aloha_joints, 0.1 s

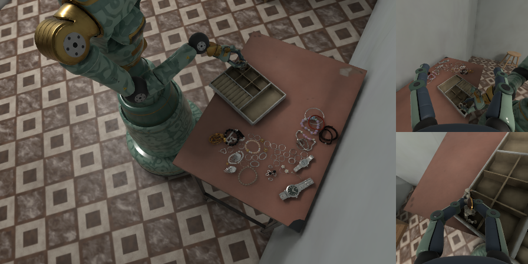R joints 20 -8 -59 94 -24 -61 144, 371 179 37, 73 39 -56, 31 -92 -24, 0, tips 0 1 95, 0 8 95. L joints 9 44 29 114 122 -77 40, 354 237 284, 39 -92 -7, -92 -39 -4, 83, tips 0 50 96, 0 -49 97. Torso joints 313. Camera 607 -375 822, -28 29 -91, 86 50 -11
[0.162, 0.760, 0.501, 1.995, 2.133, -1.342, 0.694, 1.00, 0.000, 0.050, 0.096, 0.000, -0.049, 0.097, 0.346, -0.144, -1.034, 1.641, -0.419, -1.058, 2.515, 0.00, 0.000, 0.001, 0.095, 0.000, 0.008, 0.095, 0.313]

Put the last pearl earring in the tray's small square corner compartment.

[0.162, 0.760, 0.501, 1.995, 2.133, -1.342, 0.694, 1.00, 0.000, 0.050, 0.096, 0.000, -0.049, 0.097, 0.350, -0.135, -1.049, 1.616, -0.432, -1.036, 2.550, 0.00, 0.000, 0.009, 0.089, 0.000, -0.007, 0.088, 0.313]
